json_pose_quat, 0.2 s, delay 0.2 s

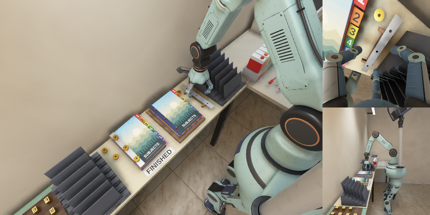R 415 -78 62, 1 0 -100, 0 -100 0, 76, tips 0 -46 147, 39 23 147, -40 23 147. Base. Camera 59 434 803, 45 -35 -82, -68 -73 -6
{"arm": {"position": [0.415, -0.078, 0.062], "rotation": [0.002, 1.000, -0.001, 0.003], "gripper": 0.076, "thumb": [0.000, -0.046, 0.147], "index": [0.039, 0.023, 0.147], "middle": [-0.040, 0.023, 0.147]}, "base": [0.000, 0.000, 0.000]}

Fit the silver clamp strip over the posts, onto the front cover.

{"arm": {"position": [0.414, -0.079, 0.046], "index": [0.040, 0.023, 0.147]}}
